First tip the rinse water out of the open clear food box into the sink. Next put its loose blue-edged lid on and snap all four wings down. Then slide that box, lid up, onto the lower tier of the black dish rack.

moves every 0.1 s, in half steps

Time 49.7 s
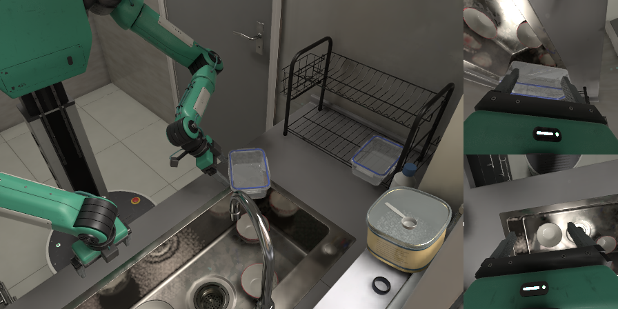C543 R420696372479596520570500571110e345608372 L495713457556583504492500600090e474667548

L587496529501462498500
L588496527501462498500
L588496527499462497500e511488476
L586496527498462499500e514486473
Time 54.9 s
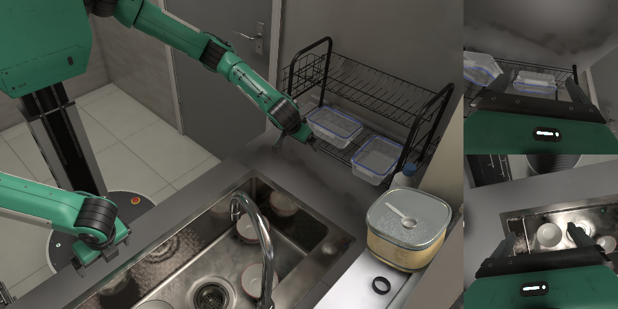C543 R420696372479596520570500571110e345608371 L556704485540583539431499573110e484654543

hold
hold
hold
hold
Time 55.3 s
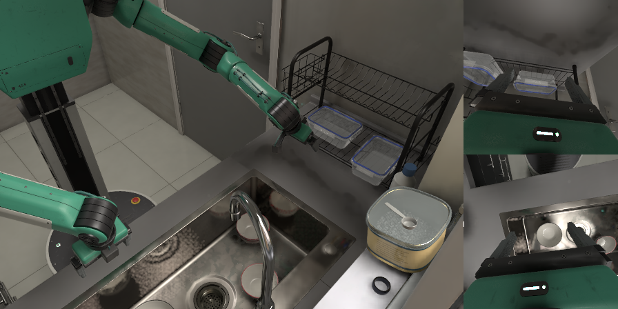C543 R420696372479596520570500571110e345608371 L556704485540583539431499573110e484654543

done
